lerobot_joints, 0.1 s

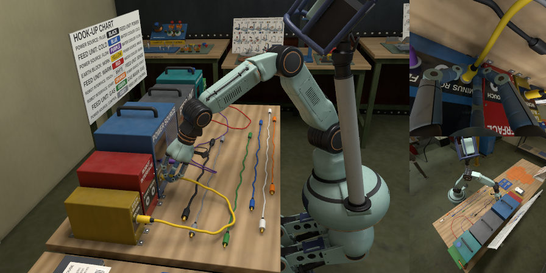R joints -36 16 89 -22 42 -41, 526 315 79, 41 13 -90, 1 99 14, 10, tips 0 -29 146, 6 1 147, -3 1 146. Torso joints 82. Base. Camera 200 1225 719, 19 -87 -46, -98 -18 -5
{"j1.pos": -35.8, "j2.pos": 16.1, "j3.pos": 88.6, "j4.pos": -22.1, "j5.pos": 41.8, "j6.pos": -40.8, "grip.pos": 7, "thumb_x.pos": 0.0, "thumb_y.pos": -29.3, "thumb_z.pos": 145.5, "index_x.pos": 6.1, "index_y.pos": 1.5, "index_z.pos": 147.2, "middle_x.pos": -3.3, "middle_y.pos": 1.2, "middle_z.pos": 146.5, "t1.pos": 81.8, "forward.pos": 0.0, "left.pos": 0.0, "turn_left.pos": 0.0}

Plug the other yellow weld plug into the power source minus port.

{"j1.pos": -35.1, "j2.pos": 17.3, "j3.pos": 86.5, "j4.pos": -21.4, "j5.pos": 42.1, "j6.pos": -42.2, "grip.pos": 23, "thumb_x.pos": 0.0, "thumb_y.pos": -1.9, "thumb_z.pos": 132.0, "index_x.pos": -30.5, "index_y.pos": -17.4, "index_z.pos": 112.8, "middle_x.pos": 30.2, "middle_y.pos": -17.6, "middle_z.pos": 111.8, "t1.pos": 81.8, "forward.pos": 0.0, "left.pos": -0.1, "turn_left.pos": 0.0}
